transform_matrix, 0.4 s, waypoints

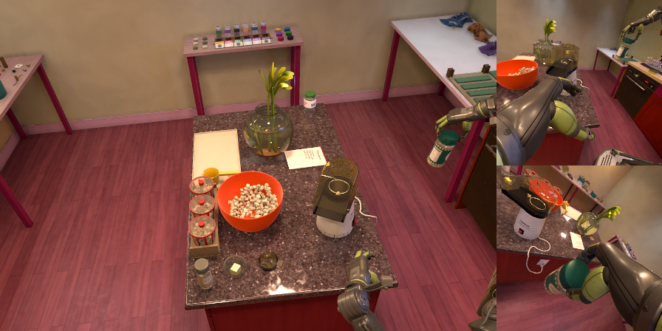R 416 -353 1310, 14 0 -99, 96 25 13, 56, tips 16 10 124, 24 82 126, 6 81 125, -10 43 56, -22 41 51. L 386 284 1205, -31 -66 -68, -79 59 -20, 85, tips 15 4 125, 24 -96 126, 7 -96 125, -10 -40 66, -22 -39 60. Base. Camera 204 1010 2267, 51 -55 -66, -77 -64 -7
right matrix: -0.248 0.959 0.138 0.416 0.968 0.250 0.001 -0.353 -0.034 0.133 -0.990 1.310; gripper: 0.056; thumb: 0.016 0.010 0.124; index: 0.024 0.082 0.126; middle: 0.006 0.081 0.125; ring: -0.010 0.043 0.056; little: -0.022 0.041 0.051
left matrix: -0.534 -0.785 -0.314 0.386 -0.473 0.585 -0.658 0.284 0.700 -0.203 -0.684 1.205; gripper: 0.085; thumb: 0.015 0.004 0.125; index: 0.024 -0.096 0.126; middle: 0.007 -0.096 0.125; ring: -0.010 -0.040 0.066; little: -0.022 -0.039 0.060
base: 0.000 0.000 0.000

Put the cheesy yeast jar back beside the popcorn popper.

right matrix: -0.248 0.959 0.138 0.417 0.968 0.250 0.002 -0.354 -0.032 0.134 -0.990 1.310; gripper: 0.041; thumb: 0.018 0.043 0.117; index: 0.022 0.066 0.124; middle: 0.006 0.065 0.121; ring: -0.011 0.042 0.056; little: -0.021 0.041 0.051
left matrix: -0.534 -0.785 -0.314 0.386 -0.473 0.585 -0.659 0.284 0.700 -0.203 -0.684 1.205; middle: 0.007 -0.097 0.125; little: -0.022 -0.039 0.059
base: 0.003 -0.017 0.026
